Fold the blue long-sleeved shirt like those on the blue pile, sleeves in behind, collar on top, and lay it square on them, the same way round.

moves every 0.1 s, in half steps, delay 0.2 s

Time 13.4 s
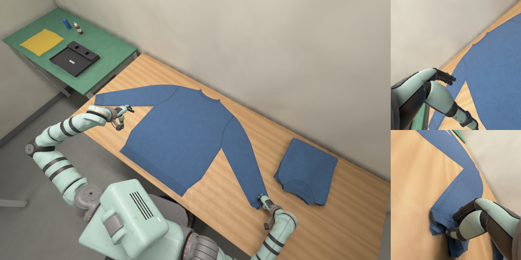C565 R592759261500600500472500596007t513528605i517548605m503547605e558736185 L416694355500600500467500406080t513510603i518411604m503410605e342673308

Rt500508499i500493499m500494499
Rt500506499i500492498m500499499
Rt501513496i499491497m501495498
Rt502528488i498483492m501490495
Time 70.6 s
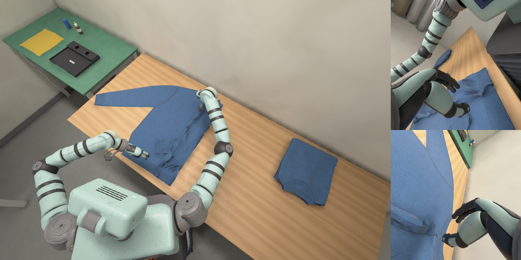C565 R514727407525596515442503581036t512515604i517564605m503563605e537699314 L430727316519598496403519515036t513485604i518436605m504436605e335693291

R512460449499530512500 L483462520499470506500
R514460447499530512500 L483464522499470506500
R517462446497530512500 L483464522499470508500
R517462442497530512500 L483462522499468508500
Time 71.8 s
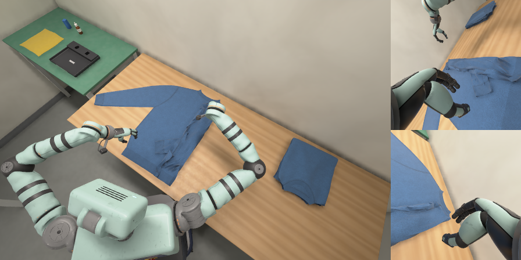C565 R524705371507600502505498600036t512515604i517564605m503563605e564680287 L420705332504600501414504450036t513485604i518436605m504436605e333666286

R513484463497514506500 L491486511500486502500
R506490481 L493490505500492502500
R501494492
hold
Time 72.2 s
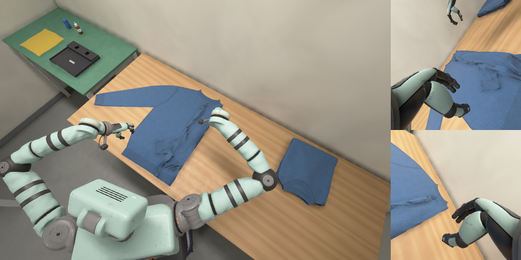C565 R529700358501600500523499597036t512515604i517564605m503563605e568669276 L417700337501600500424500435036t513485604i518436605m504436605e334661286

R500496498500502500500
hold
R498496496
hold
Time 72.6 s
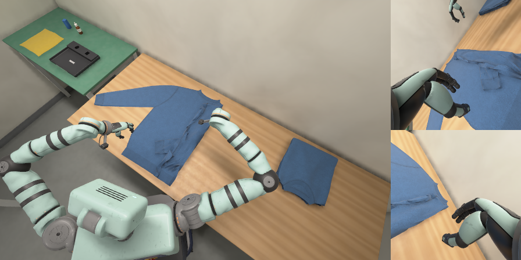C565 R529700357500600500524500597036t512515604i517564605m503563605e568668275 L417700337500600500425500434036t513485604i518436605m504436605e335661286

hold
R500498498
hold
R500496496
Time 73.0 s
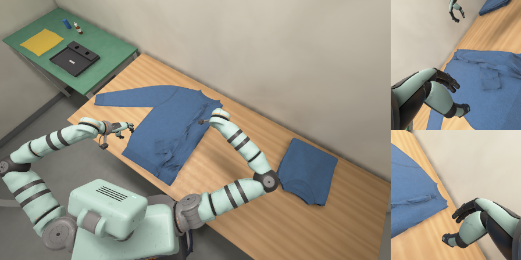C565 R529700357500600500524500597036t512515604i517564605m503563605e568668275 L417700337500600500425500434036t513485604i518436605m504436605e335661286

R500496496
hold
hold
B500502498
B502507491
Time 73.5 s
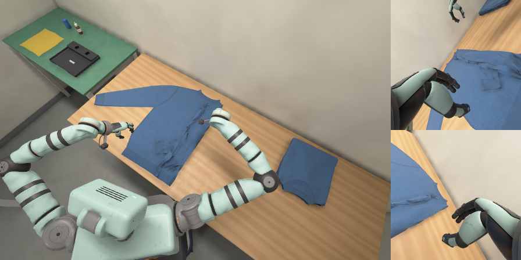C565 R529700357500600500524500597036t512515604i517564605m503563605e568668275 L417700337500600500425500434036t513485604i518436605m504436605e335661286

B504513482
B506520473
B508528463
B510534455
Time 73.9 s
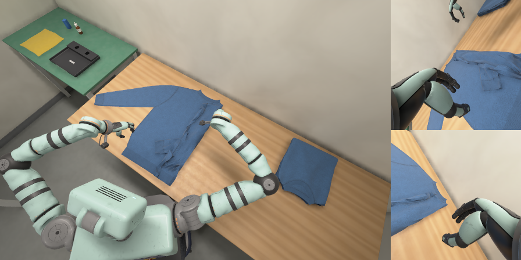C565 R531700355500600500527500596036t512515604i517564605m503563605e566668272 L418699338500600500423500436036t513485604i518436605m504436605e333661289

B512539447
B514545440
B516549434
B518552429
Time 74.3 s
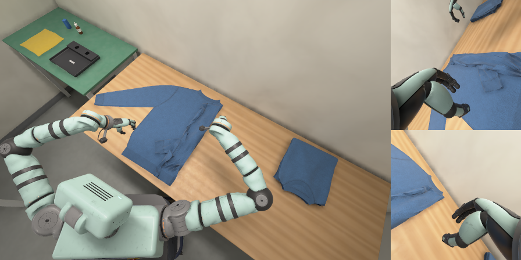C565 R533700344500600500540500592036t512515604i517564605m503563605e557668257 L418700343500600500415500447036t513485604i518436605m504436605e329661306

B519555426
B519558423
B520559421
B520559420
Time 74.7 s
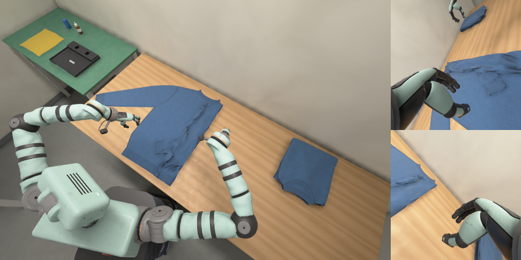C565 R534700327500600500558500581036t512515604i517564605m503563605e539668237 L422700350500600500406500466036t513485604i518436605m504436605e327661333

B520558422
B520556424
B519554426
B517551431
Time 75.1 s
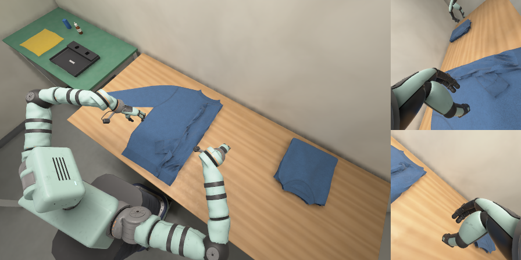C565 R531699308500600500576500565036t512515604i517564605m503563605e514668219 L427700358500600500401500490036t513485604i518436605m504436605e331661364

B515548436
B514543442
B512538449
B510532457
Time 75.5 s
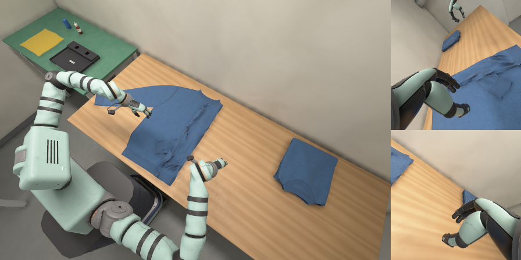C565 R525700295500600500587500549036t512515604i517564605m503563605e489668209 L433700363500600500400500509036t513485604i518436605m504436605e341661390

B507525466
B505518475
B503512485
hold
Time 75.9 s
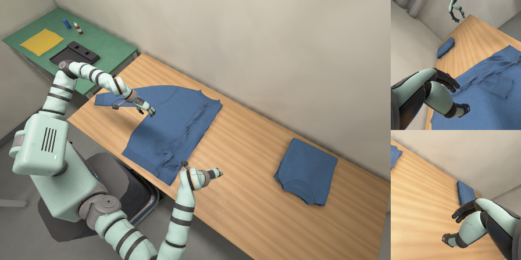C565 R519699284500600499594500534036t512515604i517564605m503563605e472668205 L439700366500600500403500525036t513485604i518436605m504436605e351661405

hold
hold
hold
hold
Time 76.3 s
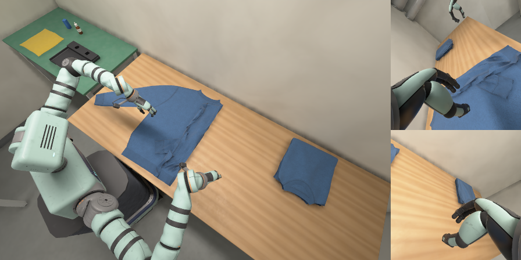C565 R517699282500600500595500532036t512515604i517564605m503563605e468668205 L439700366500600500404500528036t513485604i518436605m504436605e352661408

hold
hold
hold
hold
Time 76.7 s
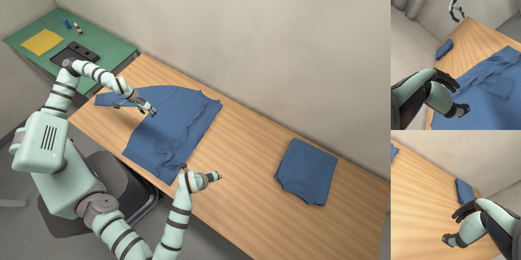C565 R517700282500600500595500532036t512515604i517564605m503563605e469668205 L440700366500600500404500528036t513485604i518436605m504436605e352661407

R496496502500498500500 L483498506500496500500t500506500i500494500m500494500
R493494505 L466498514500494500500t500510500i500490500m500490500
R489492511500496500500 L449498524500490500500
R484490512500494500500 L436498530500486500500
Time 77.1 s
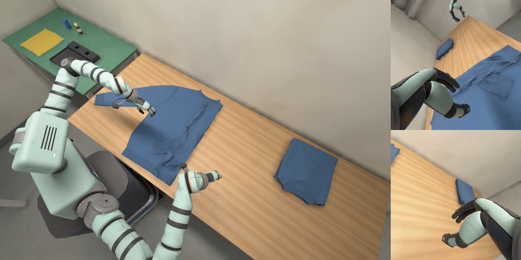C565 R517700282500600500595500532036t512515604i517564605m503563605e469668205 L438700366500600500404500526038t513486604i518435605m504435605e351661408

R484490514500494500500 L427498535500484500500
R486490514500494498500 L421498539500482500500
R486492516500492498500 L418500540500480502500
R484492516500492500500 L418502540500480502500
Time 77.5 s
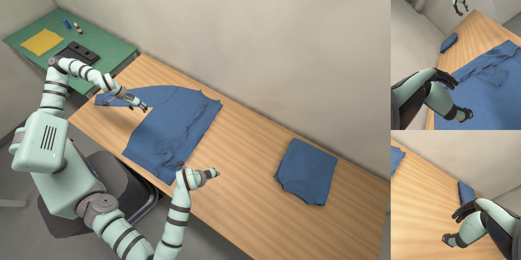C565 R515698285500600500593500536036t512515604i517564605m503563605e470670207 L424700374501600500401501515056t513495604i518426605m504426605e336660410

R484490514500492500500 L418504540500482502500
R486490514500492500500 L418504542500482502500
R486492514500494500500 L420504543500482502500
R486492516500494500500 L420504543500480502500
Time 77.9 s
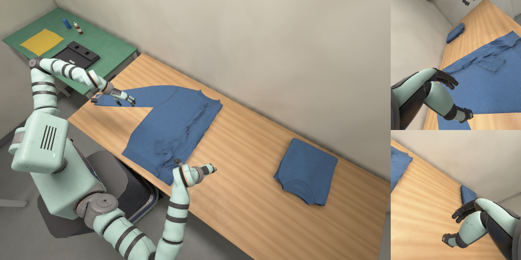C565 R512697289500600500591500542036t512515604i517564605m503563605e472671208 L406701383501600500400501501056t513495604i518426605m504426605e315660407

R486492516500492500500 L422504543500480500500
R486492514500492500500 L424506543500482500500
R484494514502492500500 L424506543500482502500
R484492514502492500500 L424506545500482502500
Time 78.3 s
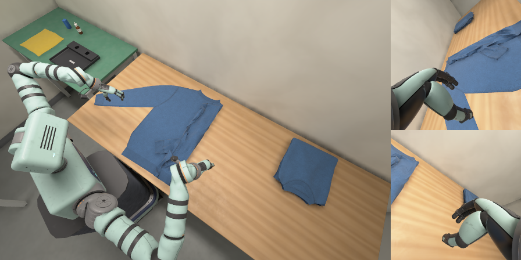C565 R510696292500600499589500546036t512515604i517564605m503563605e474673211 L391703391501600500401501488056t513495604i518426605m504426605e294660398

R486492514500492500500 L426506545500486502500e444504447
R486494514500492500500 L428508546502490502500e452508450
R486492516500490500500 L428512548e459508453
R486492514500488500500 L428516548500502502500
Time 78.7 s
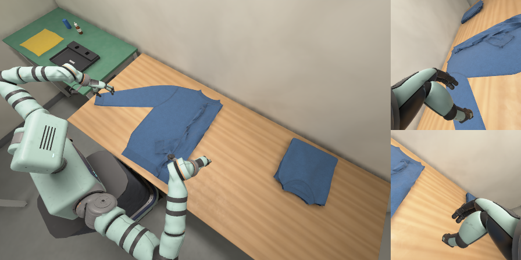C565 R507695296500600500586500552036t512515604i517564605m503563605e476674213 L375704401501600500403500475056t513495604i518426605m504426605e279660385

R486494514500488500500 L430518546
R486494514500488500500 L430520546500504500500
R486492514500488500500 L430524546
R486494514500488500500 L430526546502504502500e486516482
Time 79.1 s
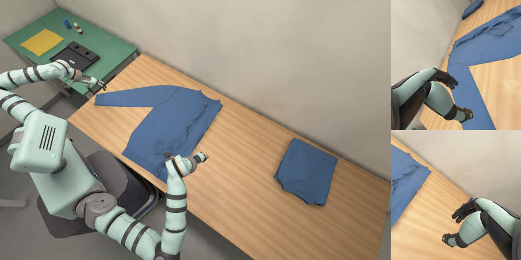C565 R504694300500600500580500560036t512515604i517564605m503563605e477675216 L357709413500600499403500475056t513495604i518426605m504426605e270662375

R486494514500488500500 L430528544502504502500e489518489
R484492514502488500500 L430530544500504502500e491514491
R486494512502488500500 L435530540e496512498
R489496511500490500500 L443526535502502500500
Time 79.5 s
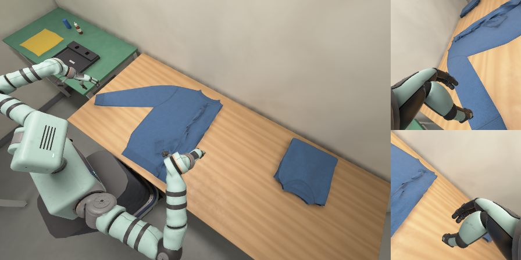C565 R501693303500600500575500567036t512515604i517564605m503563605e479677218 L342716423501600500402500478056t513495604i518426605m504426605e267665370

R491494507500494500500 L456518527502502500500
R493496505500496500500 L470514518502502502500
L485506508
R498498498500498500500
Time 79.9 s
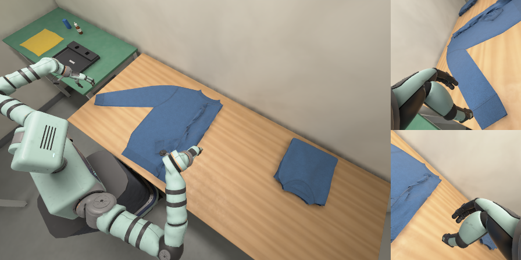C565 R498692306500600500570500571036t512515604i517564605m503563605e480678220 L330722431501600500402501480056t513495604i518426605m504426605e266668369

L500496498500500500500
hold
hold
hold
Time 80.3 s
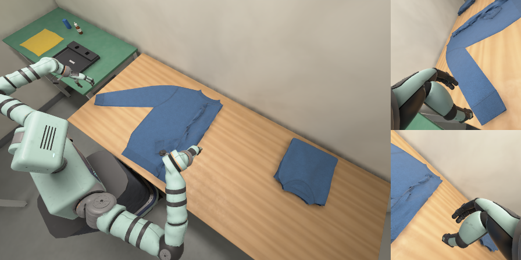C565 R498692306500600500569500572036t512515604i517564605m503563605e480678221 L329722431500600500402500481056t513495604i518426605m504426605e266668370

hold
hold
R500498498 L500496496
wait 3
L496506498
L492518497500502500500
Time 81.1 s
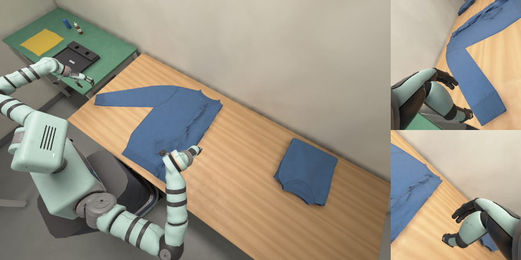C565 R498692306500600500569500572036t512515604i517564605m503563605e480678221 L330722431500600500402500480056t513495604i518426605m504426605e266668369

L488530499500504500500
L488538499500506500500
L486546498500506500500
L486552498500506500500
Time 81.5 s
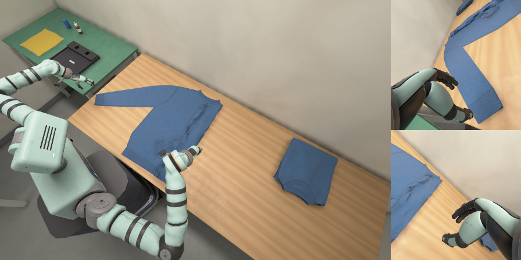C565 R498692306500600500569500572036t512515604i517564605m503563605e480678221 L328728431500600500402500483056t513495604i518426605m504426605e266669370

L488554497500506500500
L490554497502506500500
L492552497502506500500e506518517
L494552497500506500500e508518519
